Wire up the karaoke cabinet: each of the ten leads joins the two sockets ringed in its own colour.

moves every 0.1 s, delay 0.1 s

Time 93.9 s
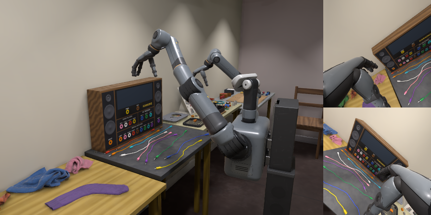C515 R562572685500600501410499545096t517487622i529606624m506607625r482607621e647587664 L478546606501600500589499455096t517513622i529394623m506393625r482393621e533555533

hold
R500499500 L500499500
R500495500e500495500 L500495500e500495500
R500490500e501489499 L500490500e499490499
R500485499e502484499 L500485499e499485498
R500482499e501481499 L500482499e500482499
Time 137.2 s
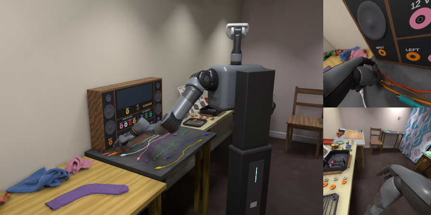C515 R626623761472589535590511543071t517487622i529605624m506544575r487540567e681615680 L436672643488597520594506532000t535422594i529390621m506460564r487463559e511604567

L522476514e499497497
L524479515e501500500
L521484514e501502501
R500500500 L516489511
L510494507
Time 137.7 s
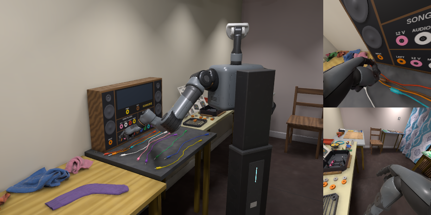C515 R626623761471589536590512543071t517487622i529605624m506544575r487540567e681615680 L446661650487597520594506532000t535422594i529390621m506460564r487463559e511603566

L505497503
L502499501
hold
hold
L500500500
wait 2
Lt500507508i500500501m500500501
Lt497529524i500502502m500499504r500500502
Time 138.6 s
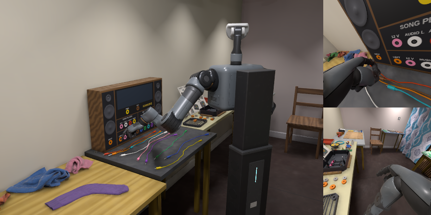C515 R626623761471589535590511543071t517487622i529605624m506544575r487540567e680615681 L449659652488597520595506532000t535422594i529390621m506460564r487463559e512604567

Lt491555530i499504502m500498507r500499504
Lt486574520i499504502m500499506r500498506
Lt486557507m500497507r500497506
Lt489538497r500498504
hold
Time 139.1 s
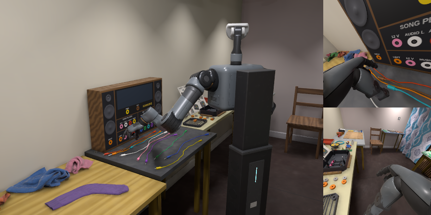C515 R626623761471589535590511543071t517487622i529605624m506544575r487540567e680615680 L449659652488597520595506532052t523494626i529394623m506458572r487461565e512604567

Lt497510498
hold
hold
L505500505501501500500t500497501i499508502
L510499511501502500500t500491502i499513502
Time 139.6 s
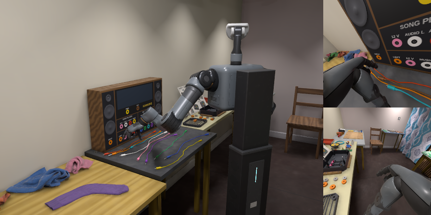C515 R626623761471589535590511543071t517487622i529605624m506544575r487540567e680615680 L449659652488597520595506532071t517513622i529394623m506456575r487460567e512604567

L516499520502504499500t500486501i499515499
L523499528503506499500t500488500i499511496
L529499535504507499500t500490495i499510489e499508514
R501500500 L532499538504507498500t500489488i499512486e499508518
L533499540504508498500t500488485i499511489e500510520
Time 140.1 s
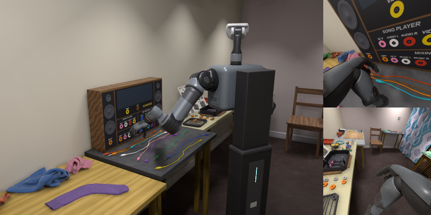C515 R626623761472589535590511543071t517487622i529605624m506544575r487540567e680615681 L457658662490597524597503525047t517498623i527413622m506456575r487460567e512607572

R500500500 L533499540504508498500t500490488i499510494e501511521
L533499539504507497500t500490494i499509498e502511523
L533499540504508497500t500490499i500505500e503510524
L533499540504508497500t500496500i500504500e504509525
L532500540504508497500t500499500e504509526
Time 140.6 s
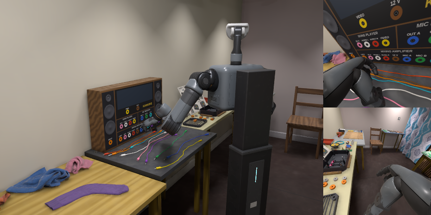C515 R626622761472589536590511543071t517487622i529605624m506544575r487540567e681615680 L478658688499594533600498510019t517479608i526431609m506456575r487460567e513613584

L530501542504508497500t500499500e504508529
L525504544504508497500t500498500e503506531
L513511545504507497500t500500499i500502499e501503533
L500518544504507497500t500496498i499506498m500500498r500500498e499500533
L486522536504507497500t500499500i500501500m500500499r500500499
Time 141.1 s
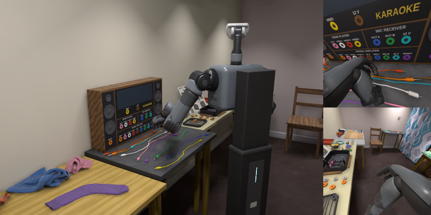C515 R627623761471589536590511543071t517487622i529605624m506544575r487540567e681615680 L492660712509592539600492495015t517476608i526433609m506456575r487460567e514617602

L476523528503507497500t500495499i500503499m500500498r500500498
L477518517502504498500t500500501i500496501m500500501r500500501
L481513510i500497501
L488508506
L494504503
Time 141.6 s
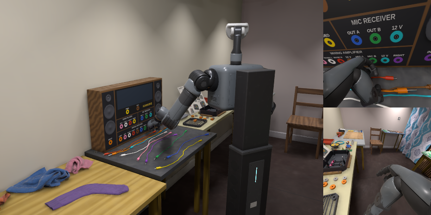C515 R626623761472589536590511543071t517487622i529605624m506544575r487540567e681614680 L483671726517589541598488485012t517474607i526434608m506456574r487460566e512615614

R500500500 L497502501
L498501500
L499500500
hold
R501500500
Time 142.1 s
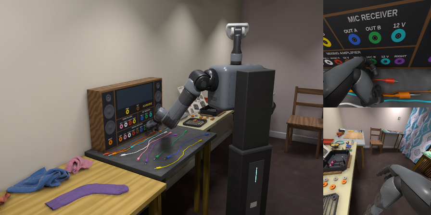C515 R626623761472589535590511543071t517487622i529605624m506544575r487540567e681614680 L481672727517589542598489485013t517474608i526433609m506456575r487460566e512615615

hold
L500500501t500498500i500502500
R499500500 L501503504t500497499i500503499
L502505508t500498500i500502500
L503507511t501496499i500504499m500500499r500500499
L503508513t500500501i500500501m500500501r500500501
